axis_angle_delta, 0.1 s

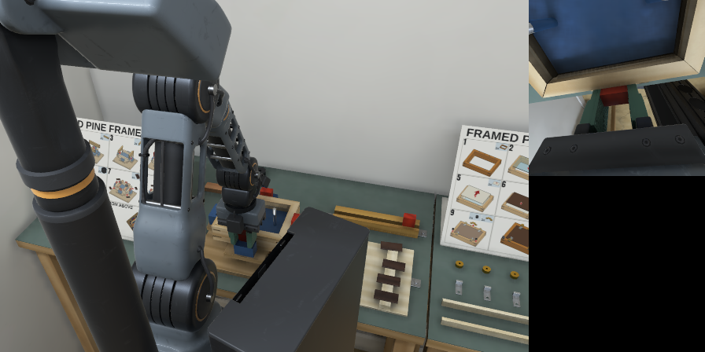R 141 -293 113, 0 1 -100, -97 -23 0, 29. Base. Camera -335 312 882, 44 -65 -61, -85 -53 -4

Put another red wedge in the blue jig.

position: 0.0 0.0 0.0; rotation: -0.57 -0.13 0.81 0.3; gripper: 4.4
base: 0.0 0.0 0.0
